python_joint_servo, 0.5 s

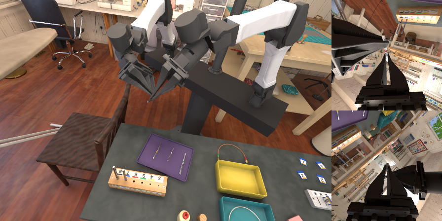R joints 23 43 68 0 40 32, 550 64 224, 26 94 -23, -59 35 73, 5. L joints 26 21 83 17 111 40, 578 88 250, 88 -2 -48, -20 89 -42, 5. Camera 821 329 547, -55 -43 -72, -69 72 9
right.servo_j([0.399, 0.753, 1.191, -0.006, 0.706, 0.559])
right.gripper.move(0.005)
left.servo_j([0.451, 0.369, 1.452, 0.289, 1.941, 0.706])
left.gripper.move(0.005)

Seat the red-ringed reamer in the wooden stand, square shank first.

right.servo_j([0.400, 0.758, 1.188, -0.003, 0.706, 0.560])
right.gripper.move(0.000)
left.gripper.move(0.024)
